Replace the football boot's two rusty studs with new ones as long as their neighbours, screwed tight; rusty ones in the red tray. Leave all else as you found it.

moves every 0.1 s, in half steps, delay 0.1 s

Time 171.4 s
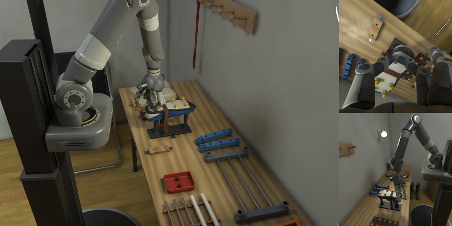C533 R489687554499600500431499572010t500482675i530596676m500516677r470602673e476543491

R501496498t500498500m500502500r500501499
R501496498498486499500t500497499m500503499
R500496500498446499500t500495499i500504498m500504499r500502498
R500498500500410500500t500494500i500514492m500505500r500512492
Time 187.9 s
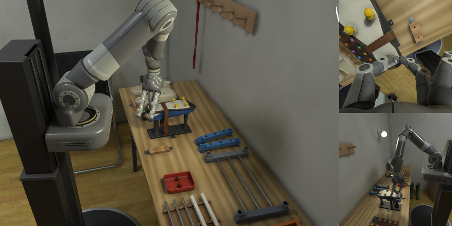C533 R489687554500600500469500405014t500480677i530622659m500517679r470623658e495556477

R500500500500532500500t500526488i500496503m500463479r500494505
R500500500500562500500t500528486i500493505m500460476r500491507
R500498500500574500500t500528486i500494505r500491507
R500498500500574500500i500496503r500493505
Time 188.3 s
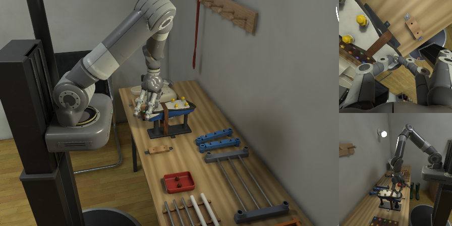C533 R489687554500600500447500415010t500482676i530614666m500515678r470617664e494555478

R500498500500574500500i500498501r500497502e489488507
R500498500501574498500i500498501
R500498500501568498500
R500498500500560500500i500495503m500460476r500502499
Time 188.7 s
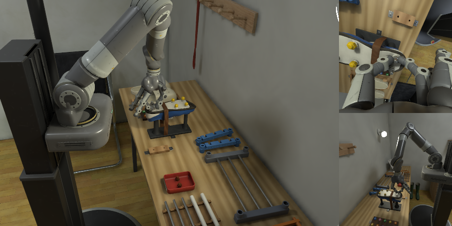C533 R489687554500600500409500458010t500482675i530609670m500515678r470606671e491552481

R500498500502552501500
R500498500500544500500
R500498500500532500500i500496502
R500498500500520500500
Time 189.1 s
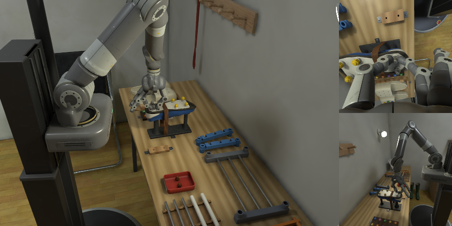C533 R489687554500600500400500500011t500482675i530604672m500515678r470608670e488550483

R501498498501512498500
Ri500497501
hold
R500498500500502500500i500496502
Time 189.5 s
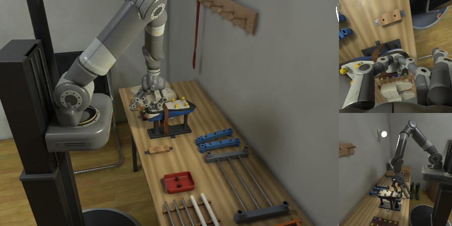C533 R489687554500600500400500507011t500482676i530601674m500516678r470608670e487549483

Ri500496502
R500498500500500500500t500521491i500497501m500468484
R500498500500492500500t500507498i500500499m500488496
R500500500500484500500t500499500i500503499m500501500
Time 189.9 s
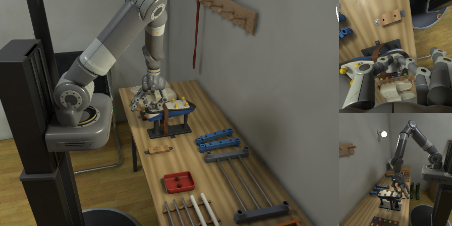C533 R489687554500600500400500506011t500482676i530596676m500516678r470608670e487550483

R500500500501488498500t500498500m500502500
Rt500497500m500503500
Rt500496499m500503499
R500498500t500493499i500512493m500506499r500508494
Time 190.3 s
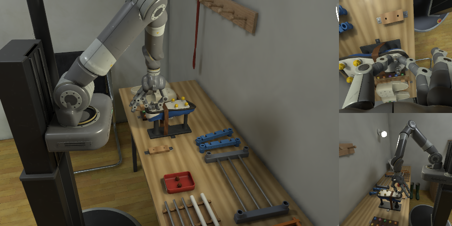C533 R489687554500600500400500497016t500479676i530600675m500519679r470608670e487550483

R500494500t500495500i500515491m500505500r500512491
R498488499i500515491r500512491
R498482499i500511492r500509493
R501478498i500506495r500506494
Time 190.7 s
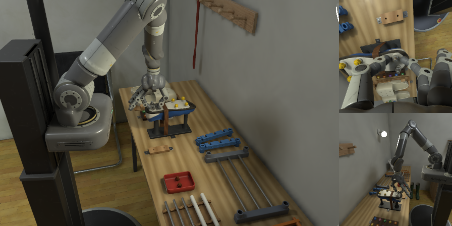C533 R489686554500600500400500497027t500474676i530613667m500524678r470618663e487549482

R503474499i500505496
R500474500i500505496r500503497e495494484
R500480500e498496487
R500486500i500505496e496496492
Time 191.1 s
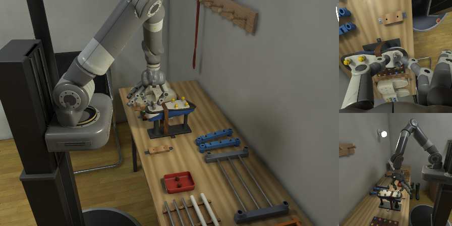C533 R489680554500600500400500498027t500474676i530618663m500524678r470623658e484547479

R500492500i500504496e495496496
R500496500e498498499
Ri500504496
Ri500503497
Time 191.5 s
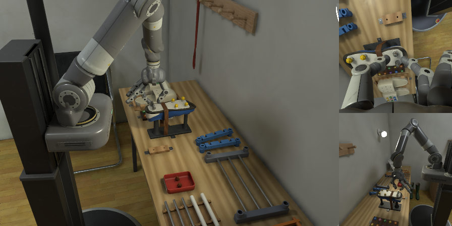C533 R489678554500600500400500498027t500474676i530621660m500524678r470624657e484546478

hold
hold
R504490501i500503497
R511482506500502500500
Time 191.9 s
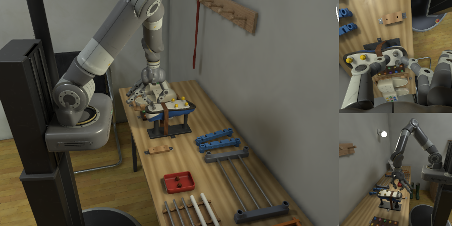C533 R489678554500600500400500498027t500474676i530620661m500524678r470624657e484546478

R526482515500506500500i500503497
R545488528499510502500i500503497
R564496541499514502500i500506495
R577500547500516500500
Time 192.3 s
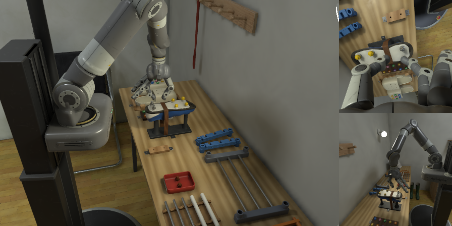C533 R499675560499600500400499505027t500474676i530618663m500524678r470624657e487549480

R582504549501518498500
R584508550501518498500
R575510547501516498500
R565510539501514498500
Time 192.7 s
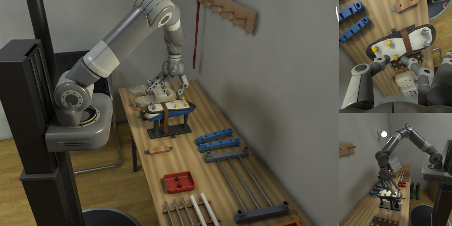C533 R515676570499600500401499517027t500474676i530624658m500524678r470624657e493556486

R549508529501510498500
R535508522501506498500
R523510514501504498500
R512512508
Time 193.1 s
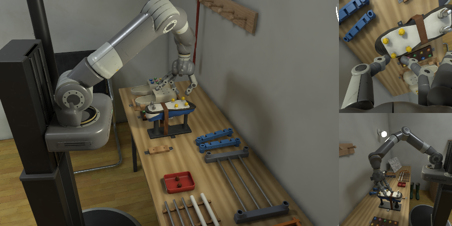C533 R525678576499600499403500524027t500474676i530624657m500524678r470624657e497563493

R506508502501502498500
R503504499
hold
hold
R500500500
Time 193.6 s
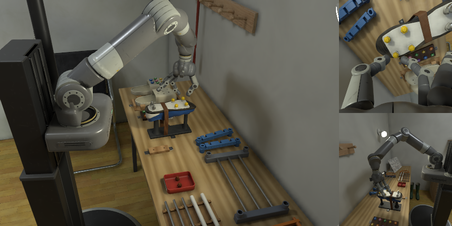C533 R526680577500600500403500525027t500474676i530624657m500524678r470624657e498564494

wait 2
R498508499
R498516499
R500524500
R499526502
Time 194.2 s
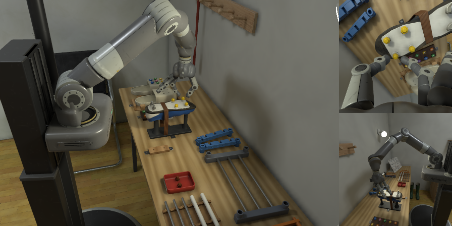C533 R526682577500600500403500525027t500474676i530624657m500524678r470624657e499565495

R500520500
R498514499t500504500m500495500
R498508499t500505500
R500504500t500505500m500494500
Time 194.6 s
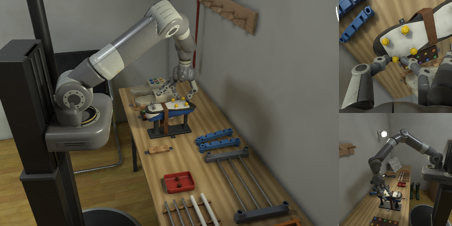C533 R526686577500600500403500525025t500475676i530624657m500522678r470624657e500567496

Rt500505500m500494500
Rt500505500m500495500
Rt500505500m500494500
Rt500501500m500497499
Rt500510495i500498501m500482492r500497503
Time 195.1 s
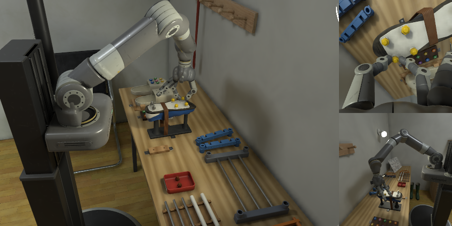C533 R526687577500600500403500525014t500480676i530624657m500517679r470624657e500568496

Rt500520491i500495504m500468483r500493506
R500500500500508500500t500527486i500492507m500459475r500493506
R500500500500544500500i500492506r500492506e476480519
R500500500500582500500t500526487i500492506m500460476r500492506e461466535
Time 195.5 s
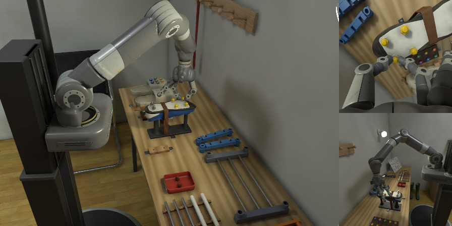C533 R526687577500600500408500539010t500482675i530618663m500515678r470617663e498566498

R500498500500598500500i500491507r500492506
R500498500500600500500i500496503r500492505
R501498498500602500500r500492505
R501498498501602498500r500492505
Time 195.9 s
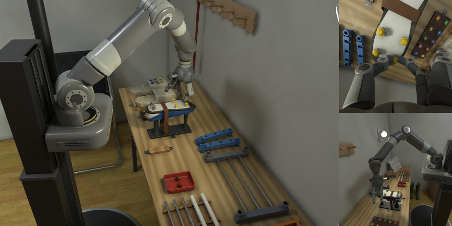C533 R526687577500600500452500588010t500482675i530609670m500515678r470609669e493562502

R501498498501602498500i500499500r500492505
R501498498500604500500r500492504
R501498498500606500500
R501498498500608500500i500496502
